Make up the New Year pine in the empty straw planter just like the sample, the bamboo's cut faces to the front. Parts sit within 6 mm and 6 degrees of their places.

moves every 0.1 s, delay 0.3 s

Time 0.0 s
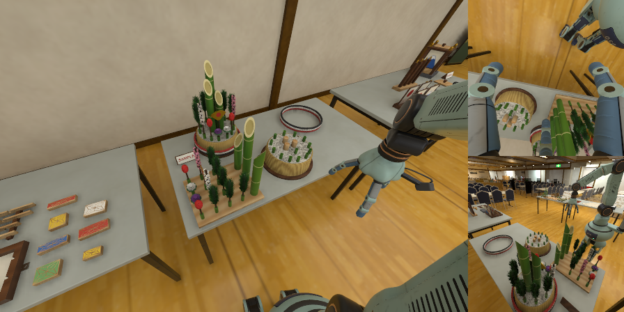C547 R593610325500600501401500485142t500418647i571541647m429541647e552507259

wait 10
R500497501
R500489501e501489500
R500483501501500500500e502481500
R500485502e502479501
R500494500499500500500e502488502
R500499497
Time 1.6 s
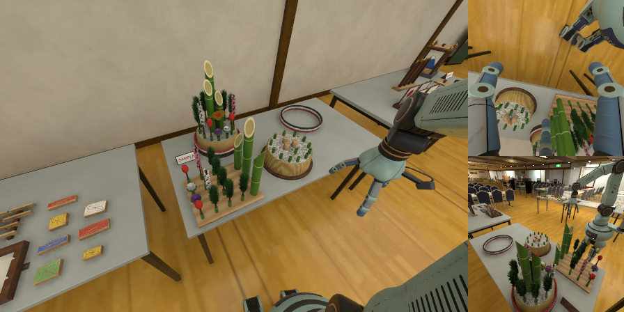C547 R593609325500600501401500484142t500418647i571541647m429541647e552507259

hold
hold
R500499501
hold
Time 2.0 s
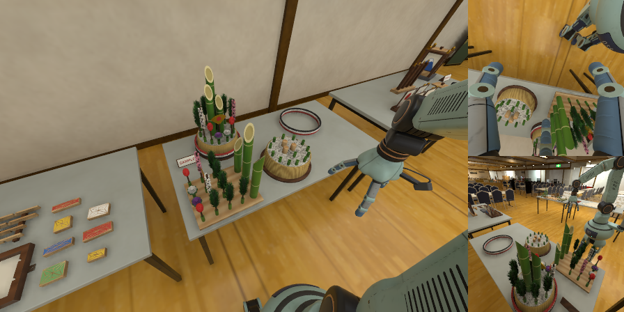C547 R593611325500600501401500485142t500418647i571541647m429541647e553507259

B501499501
B503496504
B507491509
B511486515
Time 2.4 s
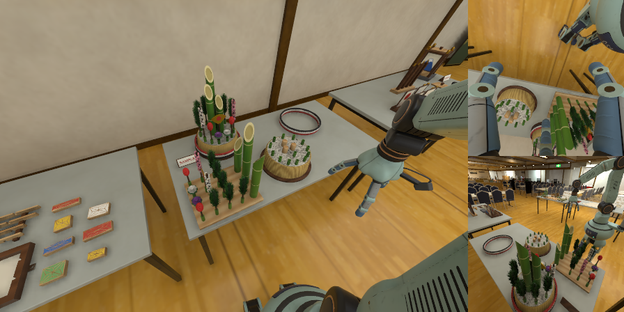C547 R593611325500600501401500485142t500418647i571541647m429541647e553507259

B515481519
B518478523
B521474527
B523472530
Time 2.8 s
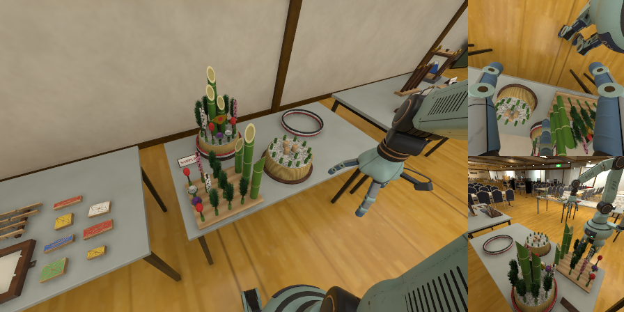C547 R593610325500600501401501485142t500418647i571541647m429541647e554507260

B526469533
B527467535
B529465537
B530464538
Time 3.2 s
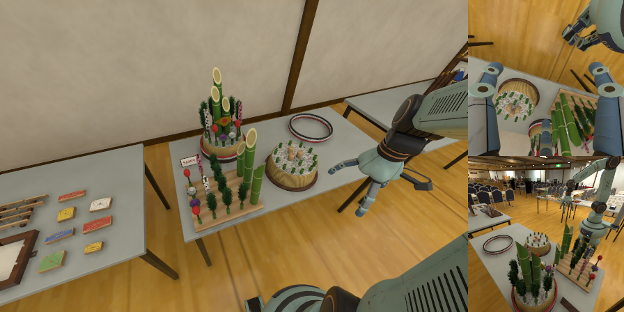C547 R593610325500600501401501485142t500418647i571541647m429541647e553507260

B530464539
B529465537
B528466536
B526468534
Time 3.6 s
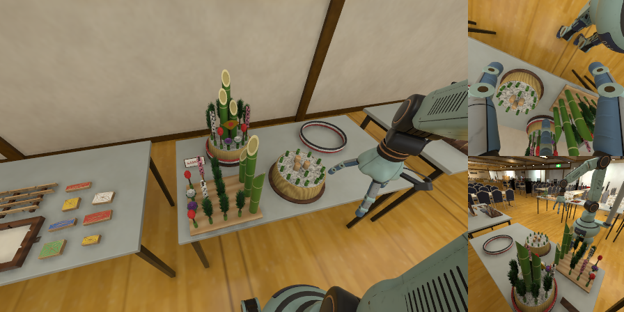C547 R593610325500600501401501485142t500418647i571541647m429541647e553507260

B525470533
B522472529
B520475526
B517479522
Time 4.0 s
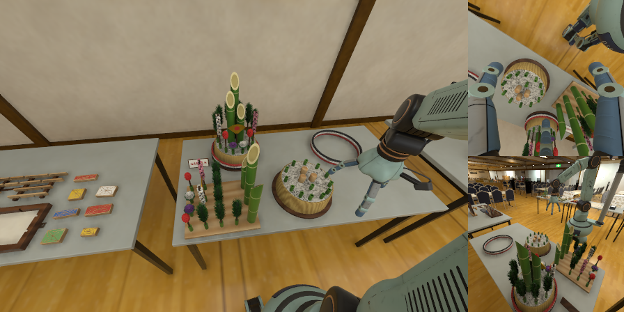C547 R593611325500600501401500485142t500418647i571541647m429541647e554507261

B513484518
B510488513
B506492508
hold
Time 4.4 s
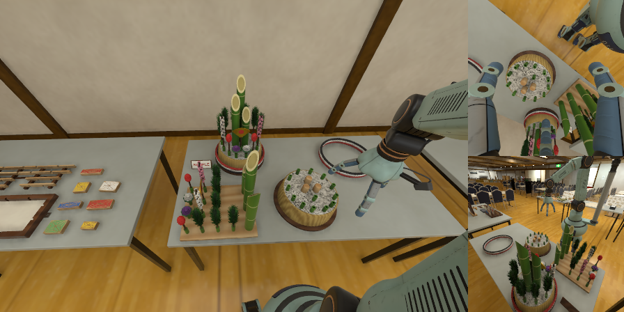C547 R593611325500600501401500484142t500418647i571541647m429541647e553507260

hold
hold
hold
hold
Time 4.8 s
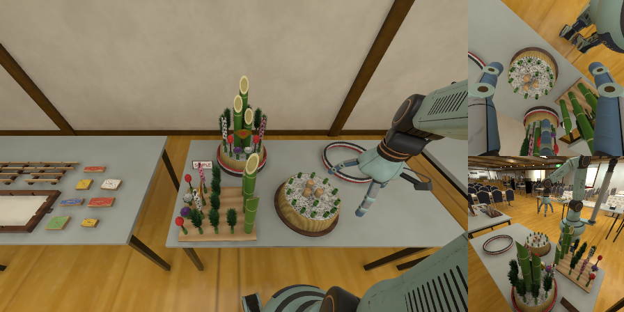C547 R592611325500600501401500484142t500418647i571541647m429541647e552507259

R506500505t500504500i496498500m504498500
R513502511t500512500i490494500m510494500
R522510519500503501500i490494500m510494500
R529519524500507501500t500509499i491495499m509495499
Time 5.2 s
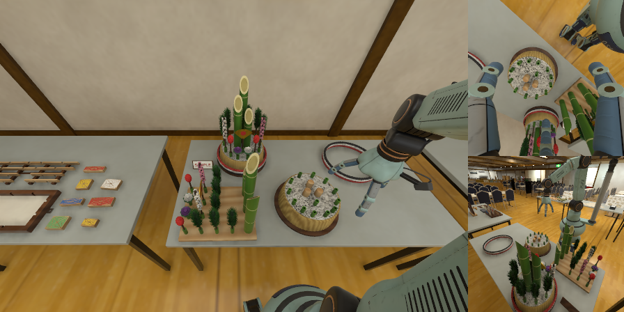C547 R593610325500600501401500485142t500418647i571541647m429541647e553507259

R533524528500512502500t500506500i491495500m509495500
R534527529500517503500t500506500i490495500m510495500
R534528528500521504500t500506500i490494500m510494500
R535529528501524504500t500507500i490494500m510494500
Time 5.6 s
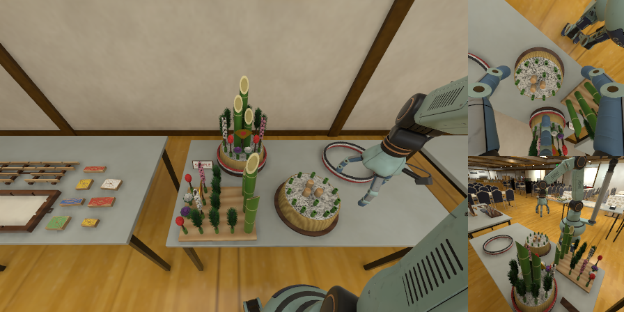C547 R604616334499600501400499492118t500432647i558533647m442533647e563511274

R535530528502526504500t500507500i490494500m510494500
R534530528502528504500t500508500i490494499m510494499
R533529528503529504500t500508500i490494495m510494495
R533530528504530505500t500509500i490494490m510494490
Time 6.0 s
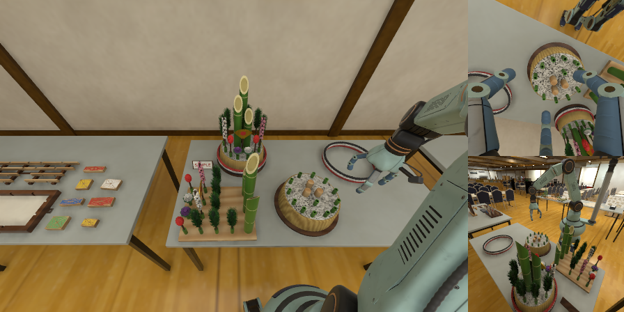C547 R617627345493600501402493520097t500439647i547527647m453527647e575519287

R534530528504531505500t500509500i489494488m511494488
R533530528505531504500t500511495i490494491m510494491
R533530527505530503500t500512491i497498495m503498495
R533530528506530502500t500512488i497499498m503499498
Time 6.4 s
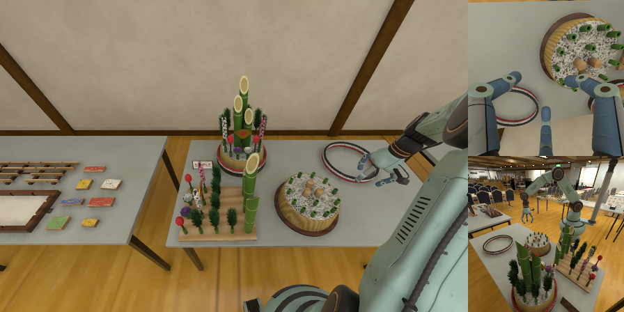C547 R632640357487599509420484559070t500449647i534520642m466520642e589532298

R532529528506529501500t500512491
R533530528506528501500t500509499i492496497m508496497
R532530528506526501500t500495505i499499500m501499500
R532532528506524500500t500497501
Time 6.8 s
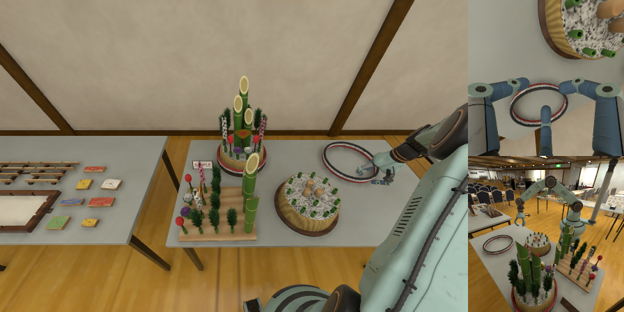C547 R646653370488597521455476586047t500464638i526515633m474515633e601547305

R529532526505520499500t500500495
R525532524504517499500t500505495
R517527516503512499500t500502498i499500500m501500500
R507520508502506499500t500505497i490494495m510494495
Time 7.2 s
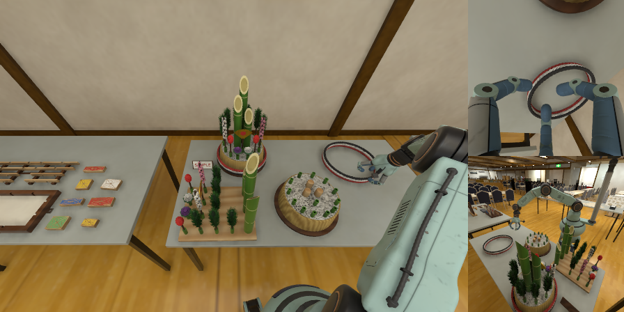C547 R661667382497595531492468595041t500467638i523513632m477513632e609564311

R502511503t500501499i501500500m499500500
R500503501501501500500i503501501m497501501
Rt500499501
hold
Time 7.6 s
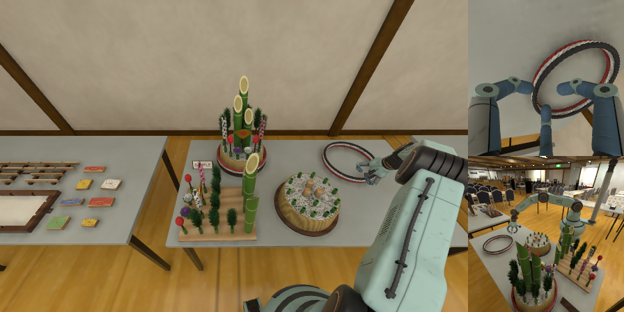C547 R669679389503594535509465593036t500472633i521513631m479513631e612579314

R501501500t500506500i496498500m504498500
R504506503i496498500m504498500
R508512506t500505500i496498500m504498500
R508522509t500503500i496498500m504498500
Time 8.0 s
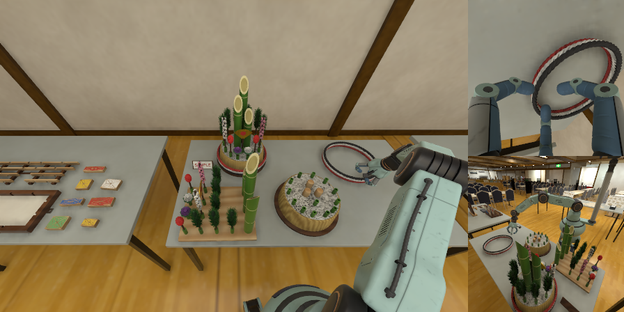C547 R669680389503593536510464593039t500472632i524513632m476513632e612579314

R506528511500501499500t500502500i496498500m504498500
R503526510t500503500i496498500m504498500
R502519507t500503500i496498500m504498500
R501509504t500504500i496498500m504498500
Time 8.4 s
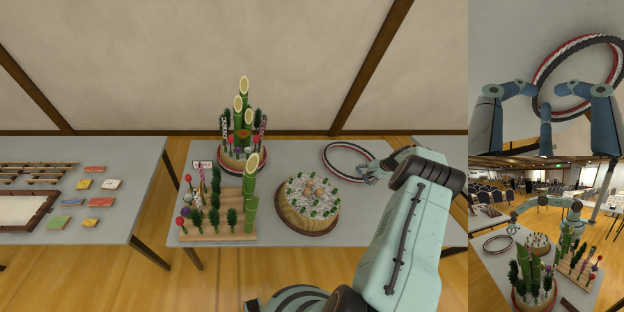C547 R672685392503593535510464593028t500478632i519511632m481511632e614589315

R500503501t500498500i496498500m504498500
Ri496497500m504497500
Ri496497500m504497500
Ri496497500m504497500
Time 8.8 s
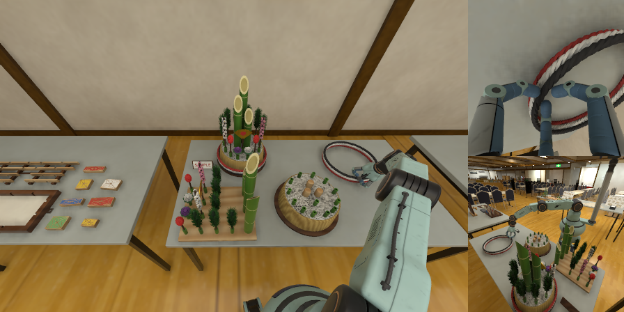C547 R673694395504593535510464593019t500482633i515509632m485509632e614601315

Ri496497500m504497500
Ri496497500m504497500
Ri495497500m504497500
Ri495497500m505497500
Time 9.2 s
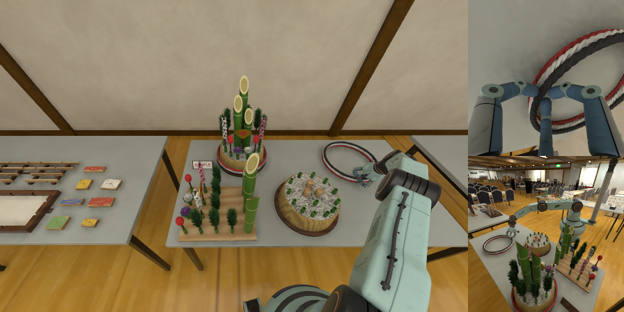C547 R673694395504593535510464593014t500479632i510506633m490506633e614601315

Rt500509496i491495492m508495492
Rt500516491i484490483m516491483
Rt500521486i478487474m522488475
Rt500519487i479487476
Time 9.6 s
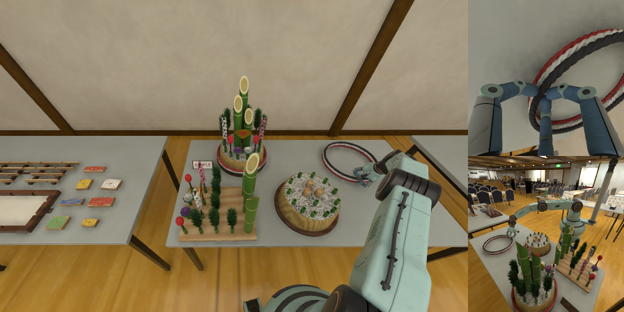C547 R673693395504593536510464593009t500478633i507504634m493504634e614601315

Rt500520487i478486476m522486476
hold
hold
R500492501
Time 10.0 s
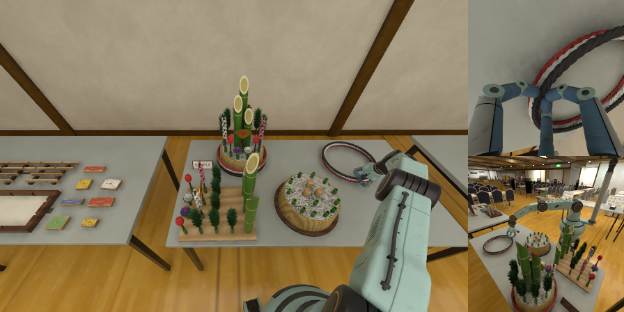C547 R673694395504593535510464593006t500481632i505505632m495505632e614601315

R500482501
R500471500
R499465498500499500500i478485475
R494463492500497500500
R487465484500495500500
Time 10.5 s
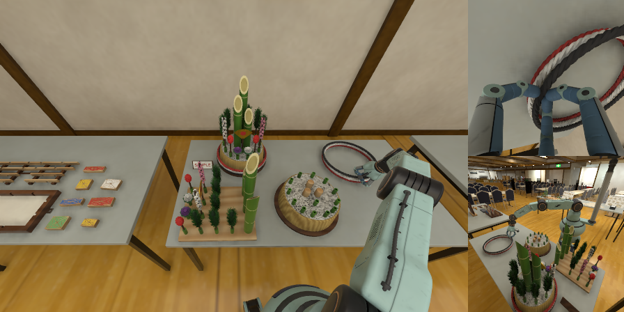C547 R673690395504593535510464593006t500482632i505505633m495505633e614598316

R479466475501491501500
R474469469501488501500
R471472466501486501500
R468475465501485501500
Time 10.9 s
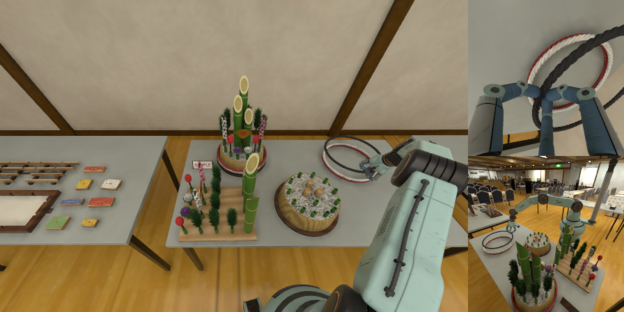C547 R670675391503593536506464593006t500482632i505505633m495505633e612578314

R467478464501483501500
R466482463500482501500
R464485462500482501500
R465488463501482501500
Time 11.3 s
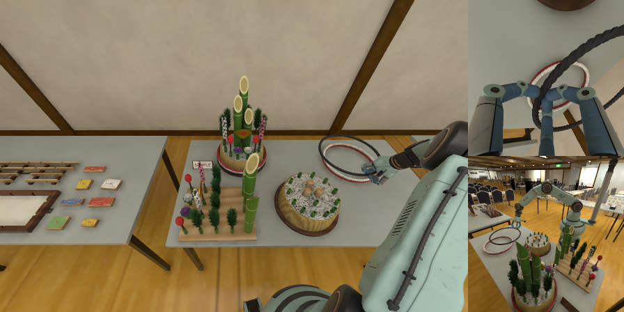C547 R655661375495593538485462591006t500482632i505505633m495505633e605550304

R464490463501482502500
R463492462500483502500
R463496463500484501500
R462499463500485501500
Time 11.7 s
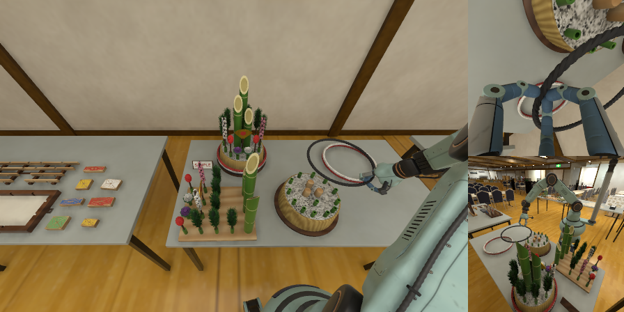C547 R641655361487592536464461585006t500482632i505505633m495505633e600539298

R465503466500488502500
R470506470500490502500
R480510480500493501500
R489513490500496501500
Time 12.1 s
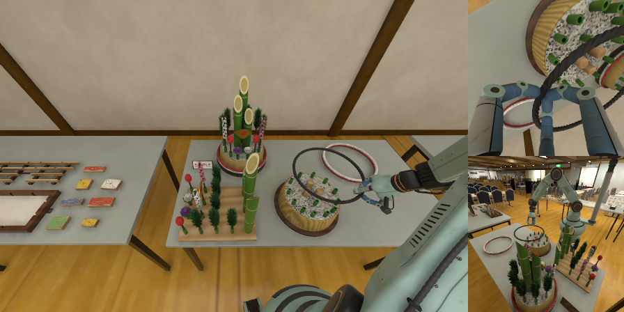C547 R625653344478592533446461574006t500482632i505505633m495505633e593529291

R495509496
hold
hold
R504508501
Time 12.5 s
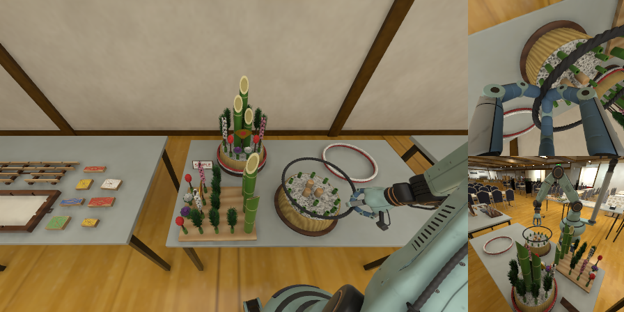C547 R615657335473592530438460568006t500482632i505505633m495505633e592527290

R507518501499500500500
R507530501
R505537501499500501500
R503539500
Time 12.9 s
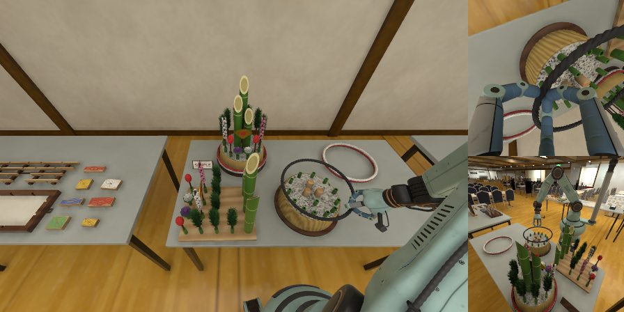C547 R615659335473592530438460568006t500482632i505505633m495505633e594529291

R501535499
R501528499
R501521498
R501511499
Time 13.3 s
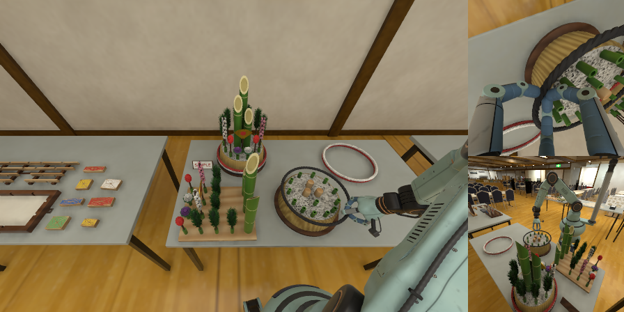C547 R617674335472592528439460568006t500482632i505505633m495505633e602539297

hold
hold
hold
hold
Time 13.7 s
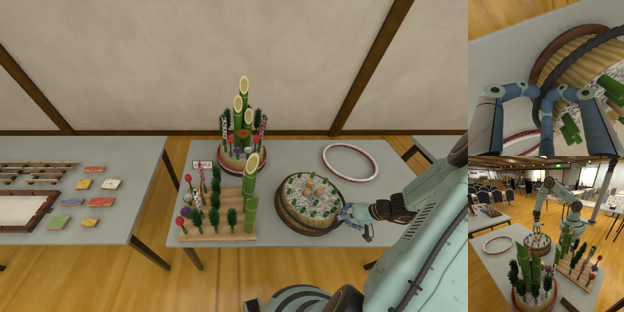C547 R618684334472592528439460568006t500482632i505505633m495505633e606547300

Rt500517488i481487478m519487479
Rt500507494i495495490m505495490
Rt500495499i512505498m488505498
Rt500490501i519509500m481508500
Rt500489503m481508503
Ri513507502
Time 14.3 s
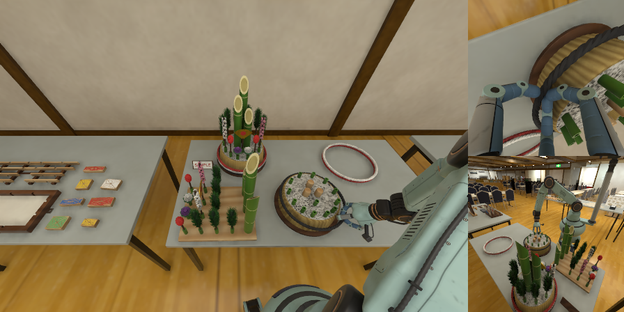C547 R618684334472592528439461568007t500482631i506506631m495506631e606546300

Rt500498500i508504501m496502501
Rt500501499i502501500
hold
hold
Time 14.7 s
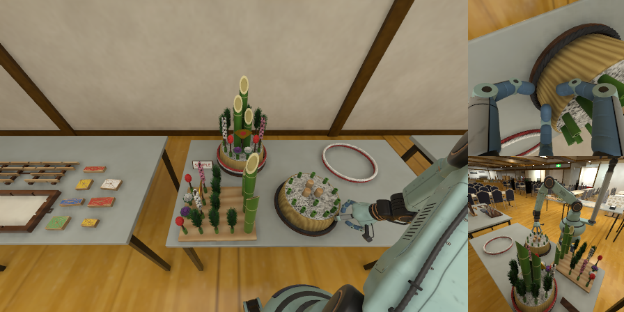C547 R618684334472592528439460568040t500471633i525514632m476514633e606546300

Ri498500500
Ri498500501
R502496498
R504489495
R507482492
R510476490i500500499
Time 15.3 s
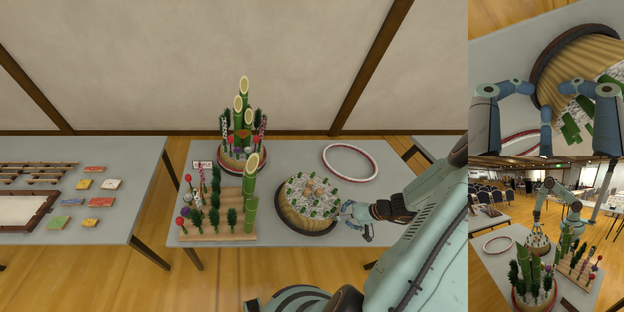C547 R618684334472592528439460568040t500472632i525514632m476514633e606546300

R512471490
R515467490
R521463494
R527461501
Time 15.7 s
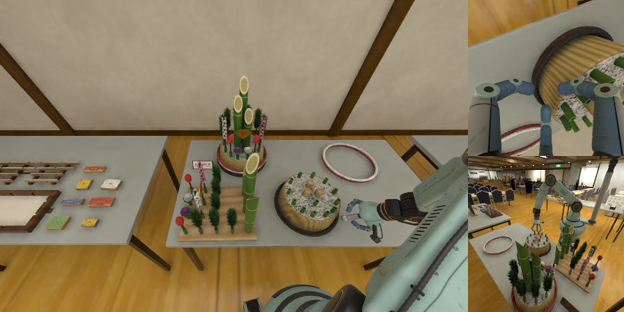C547 R621676331472592528439460568039t500472632i524514633m476514633e605541295

R532463511
R535469521499501500500
R537475530499504499500
R535482536500508499500
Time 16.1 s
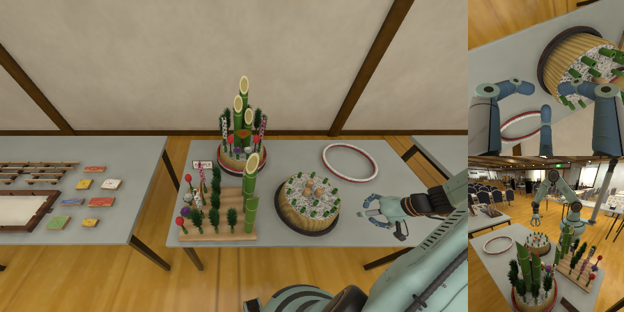C547 R630660329472592529439460568039t500472632i524514632m476514633e602533288

R533489540500512499500
R532495542500514499500
R530501543500515499500
R528505545501517499500
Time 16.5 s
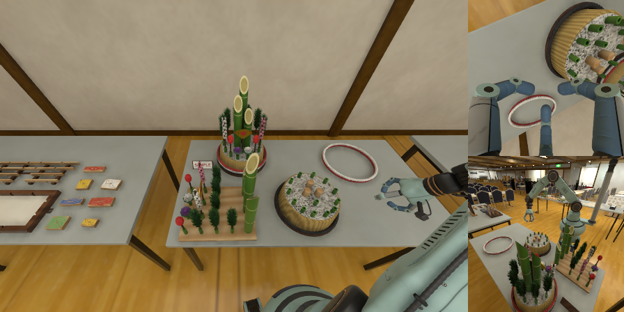C547 R646649341475592529443461572040t500472632i524514632m476514633e604535289

R526510545501518499500
R523516545500519499500
R520524543500519499500
R517531542500519498500
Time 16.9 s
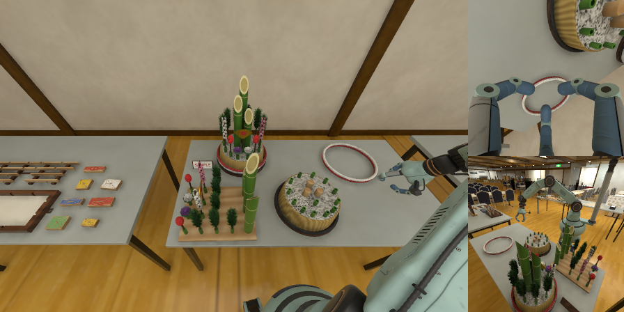C547 R659648360482593533460462584040t500472632i524514632m476514633e609546296

R514537536500517498500
R510543531500516499500
R505547525501515499500
R503549517501513499500
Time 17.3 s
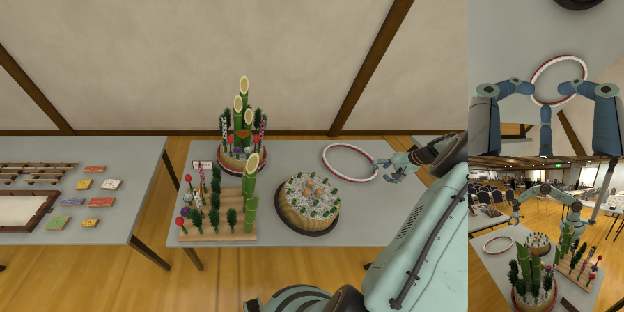C547 R669657378493593536485464592040t500472632i524514632m476514633e613562306

R501545510500510499500
R500534505500506499500
R499520502
R500508500
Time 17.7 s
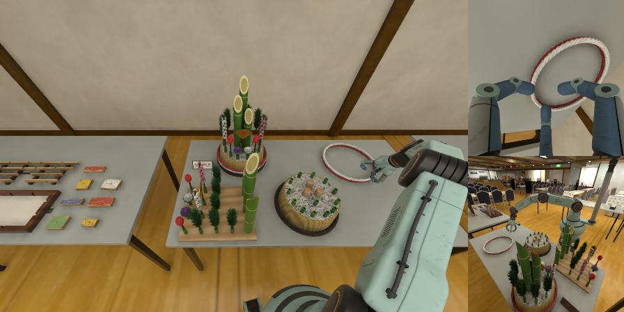C547 R672679390502593536507464593040t500472632i524514632m476514633e614585314

hold
hold
hold
R499505502t500505500i496497500m504498500
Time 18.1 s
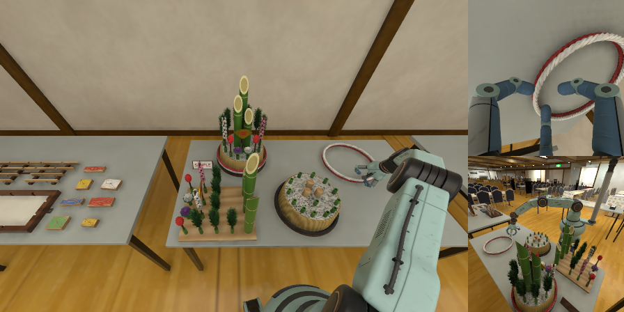C547 R672686391504593536510464593040t500472632i524514632m476514633e614589314

R499511504
R500518507m504497500
R501521508t500503500i496498500m504497500
R500520507i496498500m504497500
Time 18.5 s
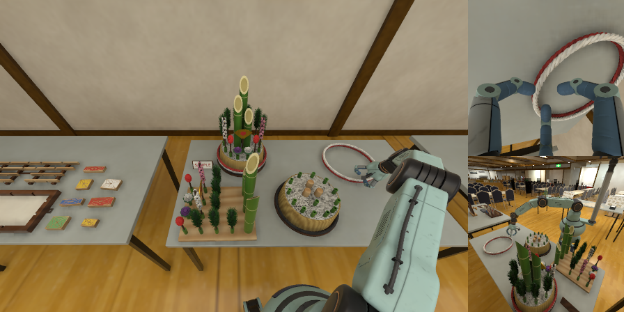C547 R672688391504593536510464593035t500475632i523513632m477513633e614590315

R501514506t500503500i496498500m505498500
Rt500503500i496498500m505498500
R500502501t500503500i496498500m505498500
Rt500504500i496498500m505497500
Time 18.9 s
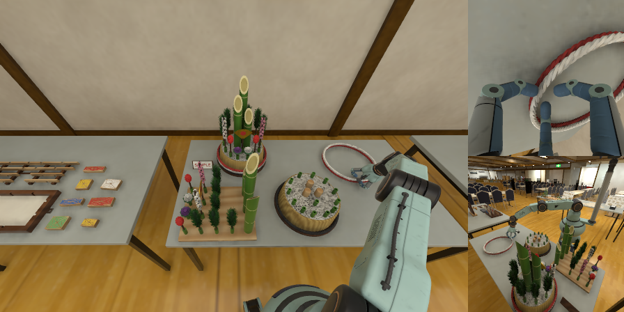C547 R672696394504593536510464593025t500479632i518510632m482510633e614601315

Rt500504500i496498500m505497500
Rt500499500i496497500m505497499
Ri496497500m505496499
Ri496497499m505496499
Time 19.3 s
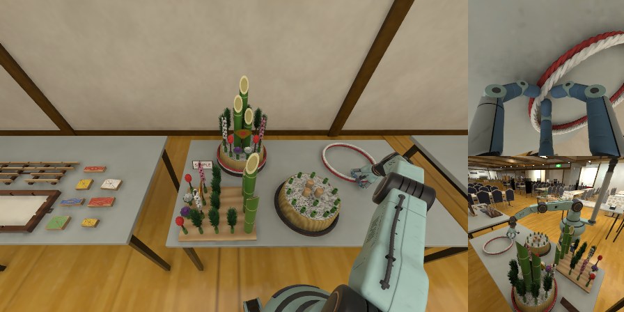C547 R673697395504593536510464593015t500482633i513509633m488508633e614605315

Ri495497500m504496500
Ri496497500m504497500
Ri496497500m500499500
Rt500502500i499499499m501498499
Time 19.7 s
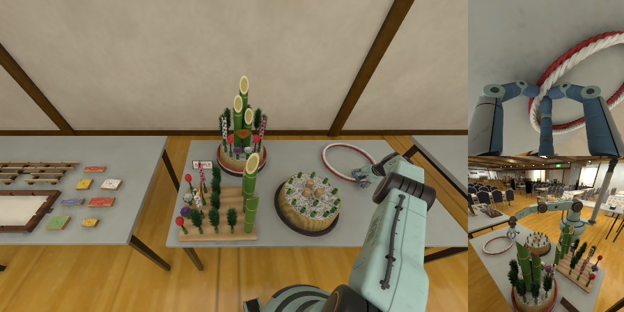C547 R673697395504593536510464593010t500480633i509506633m493505633e614605315

Rt500509495i490494491m510493491
Rt500516490i482489482m519489482
Rt500521485i478486475m523486474
Rt500520486i479486477
Rt500520486i478485476m523485474
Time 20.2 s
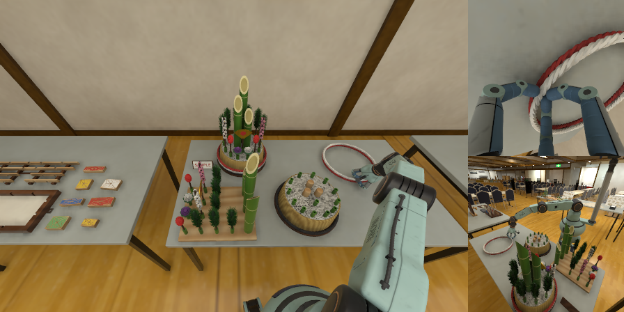C547 R673697395504593536510464593006t500481633i506505632m495505633e614605315

R500498500
R500491500
R500482500
R500472500
